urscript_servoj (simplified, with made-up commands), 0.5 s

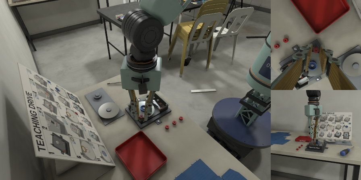R joints 8 55 79 0 46 122, 949 -135 855, 0 0 -100, 76 -65 0, 23. Torso joints 130. Base. Camera 1180 197 1360, -39 -62 -68, -84 55 -3
servoj([0.1444, 0.9672, 1.3776, -0.0037, 0.7963, 2.1375])
rq_move(222)
set_torso([0.130])
set_base([0.000, 0.000, 0.0000])

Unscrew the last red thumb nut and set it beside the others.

servoj([0.1470, 0.9654, 1.3819, 0.0047, 0.7897, 2.8985])
rq_move(244)
set_base([0.000, 0.000, -0.0002])
